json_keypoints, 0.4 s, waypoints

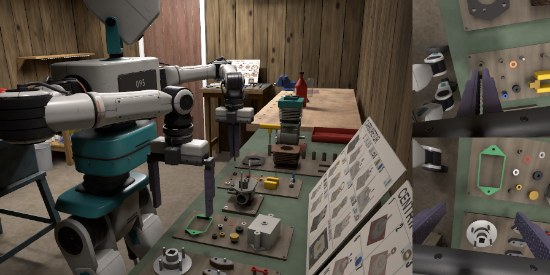R 385 -215 97, 0 0 -100, 100 2 0, 128. L 374 229 85, 1 0 -100, 100 2 1, 5. Base. Camera 732 -863 480, -38 88 -28, 92 39 -3
{"right": {"points": [385.2, -215.2, 216.7, 311.0, -216.9, 96.8, 459.0, -213.3, 96.6]}, "left": {"points": [372.9, 229.3, 205.2, 386.4, 229.3, 85.3, 361.0, 228.7, 85.1]}, "base": [0.0, 0.0, 0.000]}

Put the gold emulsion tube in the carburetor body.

{"right": {"points": [385.3, -215.3, 216.7, 311.0, -216.9, 97.0, 458.9, -213.4, 96.5]}, "left": {"points": [391.6, 193.4, 281.2, 402.0, 193.6, 161.2, 381.6, 193.1, 161.2]}}
